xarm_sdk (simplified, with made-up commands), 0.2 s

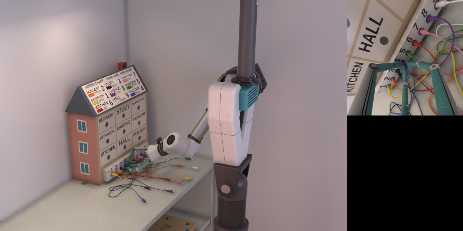R 618 -361 38, 84 -3 -54, -54 2 -84, 14, tips 0 -14 199, 12 7 199, -11 7 199. Base. Camera -472 1439 1011, 41 -85 -33, -90 -43 -1
arm.set_servo_cartesian([618.5, -360.6, 38.1, -122.7, 0.2, -92.3])
arm.set_gripper_position(70)
arm.move_thumb(0.0, -14.0, 199.0)
arm.move_index(11.6, 6.8, 199.1)
arm.move_middle(-11.4, 6.5, 198.9)
base.move(0.0, 0.0, 0.0)

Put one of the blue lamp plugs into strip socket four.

arm.set_servo_cartesian([616.0, -360.2, 38.1, -122.8, 0.2, -92.2])
arm.set_gripper_position(102)
arm.move_thumb(0.0, -16.2, 199.8)
arm.move_index(14.5, 8.1, 199.6)
arm.move_middle(-14.6, 7.9, 199.3)
base.move(-0.2, 0.0, 0.0)
